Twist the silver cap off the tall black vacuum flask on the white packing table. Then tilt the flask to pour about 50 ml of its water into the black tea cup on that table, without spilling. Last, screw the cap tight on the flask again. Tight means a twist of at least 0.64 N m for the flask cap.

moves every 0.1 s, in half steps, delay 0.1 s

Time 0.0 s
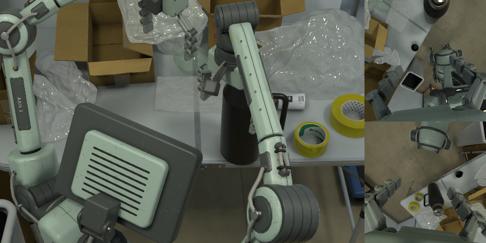C549 R514721444500600500429500570116e528686364 L483721496500600500572500430116e407691472

hold
R501502502503502501500 L503500501500504500500
R505508504504506503495 L505502502500510500500e504508512
R513516507509512504500 L511506503500520500500e508518528
R518526513513520507489 L515508508500530500496e513526541
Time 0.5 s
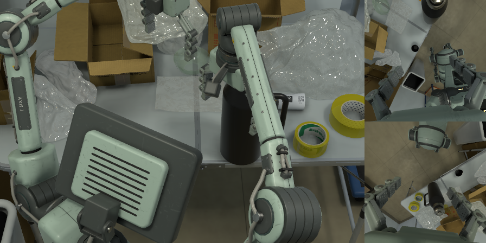C549 R516723445498600504432496573116e529687362 L484721496500600500565500424116e408693475

R526536518519528510500e549520473 L523512508500542500500e522526541
R531546524524536515483e572538470 L529514512500554500494e528522531
R540552528527542517500e570542462 L536516512500564500500e533518523
R542556532529544521493e561540453 L539518513500572500494e536516521
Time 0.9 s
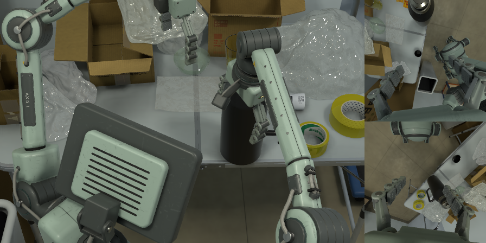C549 R523733450492597522455477586099e542693355 L491724498500600500530500405110e415698482

R541558530529544525500e557542449 L539518513500574500500e535518520
R542560532530544530491 L539518513500574500500e537518519
R544560531529544532500 L539518513500574500497e536518517
R544560531527542533491e552556458 L539518513502574499495e535518515
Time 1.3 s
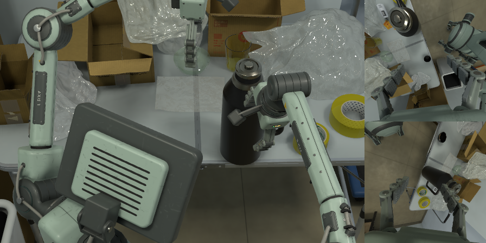C549 R532746457484587547494451587085e553702345 L499728501499600500473500404104e423702486

R544560531526540536500e556566465 L540520515501574497500e537520514
R545560533526538540492 L542520514499574498500e538520511
R544558531524536541500 L540518515500574500497e539518509
R544560531524534544492 L539518513502576499495e540518508
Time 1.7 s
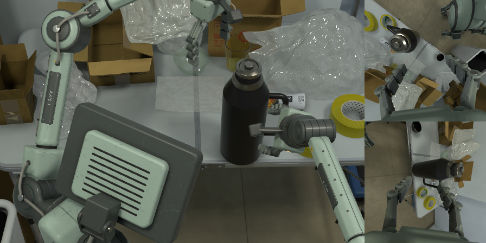C549 R542759464478570568534440572072e563715338 L508732504500600500425499434099e432706489

R544560531525532546500 L539518513502576499500e540520506
R546560530524528549491 L540520515500574500497e540520503
R544558531522524549500 L537518514500572500500e539518502
R544558531520522550500 L539518513502572499500e538518500
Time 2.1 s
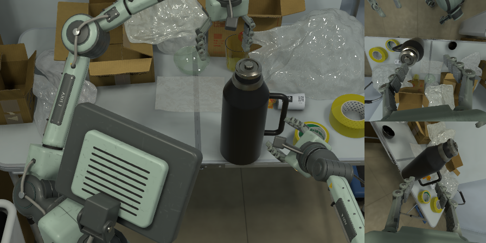C549 R551772471473547584569448550057e572732335 L517736507499600500401499486094e442710490

R542554527519518549493 L536516512501568497500e538518498
R540550524517514545500e528616501 L533514512499562498500e534516495
R537548523516512543493e518610504 L531514511502558499496e533514494
R533546523517510541500e510612506 L528514510502556499500e533514494
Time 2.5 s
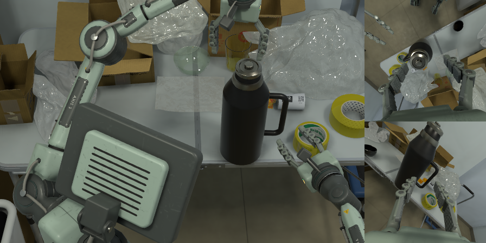C549 R559783477471524593589471536045e578756336 L525740510500600500406500535090e450714488

R535546522516508539496e502614508 L528514510500556500500e534514491
R531540520514506538500e497602511 L528512510500552500500
R527534517512506535500 L524510510502544499500
R518526513511504524500 L516508505502532499500
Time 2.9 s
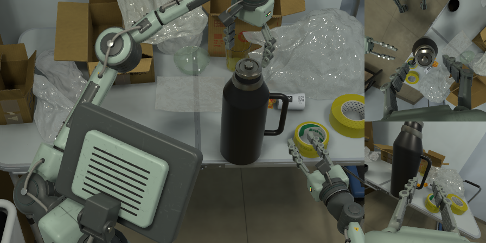C549 R566792481471506596596494529041e578778338 L531743512500600500427500568090e458717486

R513516507509502516500 L511506503502520499500
R506508503505502509500 L505502502500510500500
L501500502500504500500
L500500500
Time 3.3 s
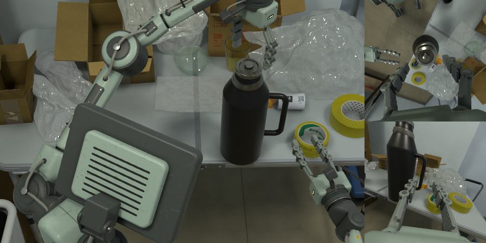C549 R568795482472500596596500528041e576785339 L532743512500600500434500575090e460718485

hold
hold
L500504500
L498510501
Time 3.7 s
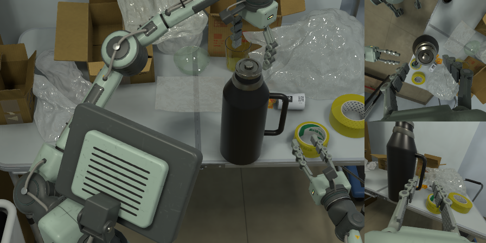C549 R568795482473500596596500527041e576785339 L532744512500600500434500575090e459718486

L498520501
L496528502
L496534502
L497536504
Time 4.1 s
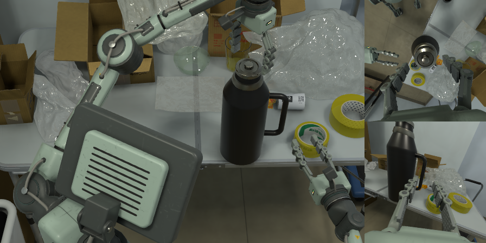C549 R568795482473500596596500527041e576785339 L531750512500600500434500575090e456720490

L498530501
L498520501e486502508
L498512501
hold
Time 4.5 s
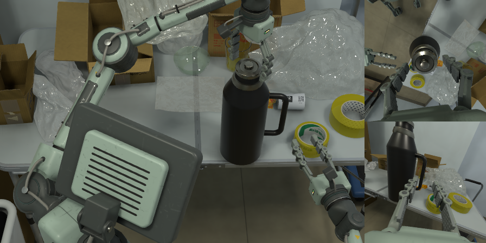C549 R568795482473500596596500527041e576785339 L531754513500600500434500575090e454721492

hold
L500500500500500500460
hold
hold
hold
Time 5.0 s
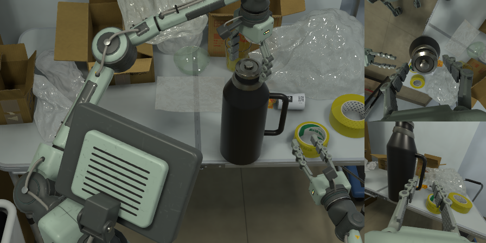C549 R568795482473500596596500527041e576785339 L531755513500600500434500575089e453722492

hold
hold
hold
hold
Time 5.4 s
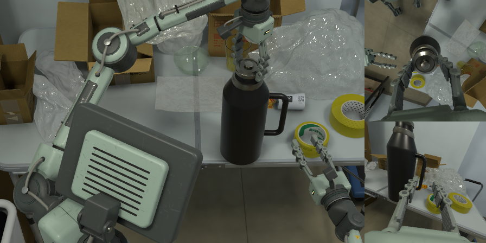C549 R568795482473500596596500527041e576785339 L531754512500600500434500575064e454722492

hold
hold
hold
hold
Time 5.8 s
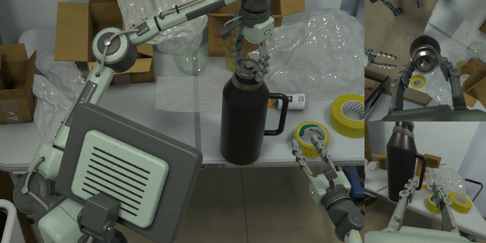C549 R568795482473500596596500527041e576785339 L531754512500600500434500575063e454722492

R499500503 L499500503500498500500
R496500514 L499498503500490500500
R491500525 L499496503500480500500
R485500544 L498496501500468500500
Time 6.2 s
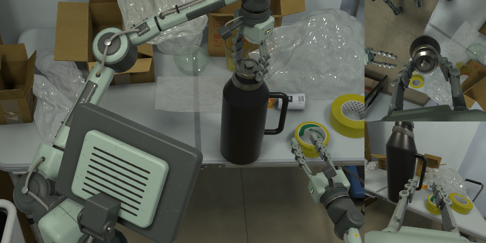C549 R567795485472500596596500528041e577786342 L531754513500600500429500570063e454722492

R480500561 L497496499500462500500
R473500576 L497498499500468500500
R471502581 L500500500500478500500
R473502580 L500500500500488500500
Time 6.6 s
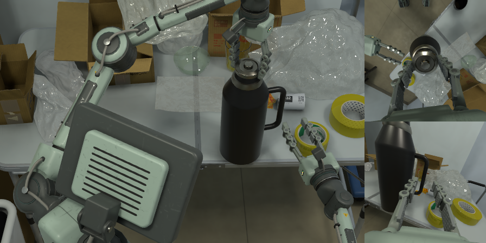C549 R562795501472500596596500528041e576788357 L531754513500600500415500553063e453721492

R475500577
R478500569
R480500561
R486500546
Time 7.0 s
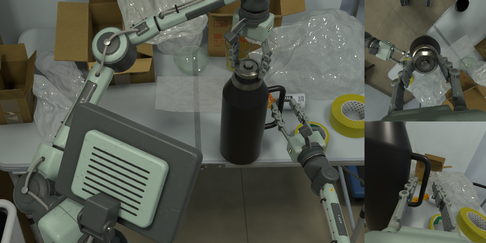C549 R557795517472500596596500528041e573789373 L531754513500600500414500551063e453721492

R489500535
R493500522
R496500514
hold
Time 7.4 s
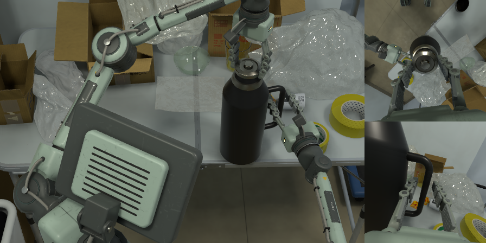C549 R556795522472500596596500528041e572789379 L531754513500600500414500551063e453721492

hold
R499500498500500500460
R500500500
hold
hold
